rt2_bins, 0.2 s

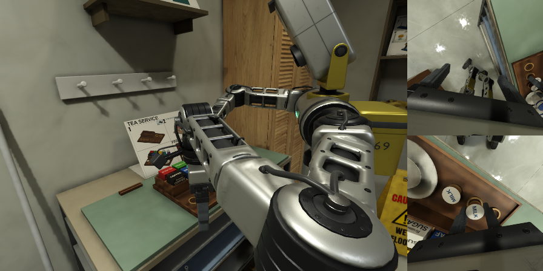R 413 16 68, 0 0 -100, -34 94 0, 37. L 321 294 198, 0 0 -100, 44 -90 0, 110. Base. Camera 169 664 501, 33 -89 -31, -94 -33 -4

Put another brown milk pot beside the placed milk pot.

0 128 127 117 128 128 128 174 128 128 128 128 128 128 0 128 128 128
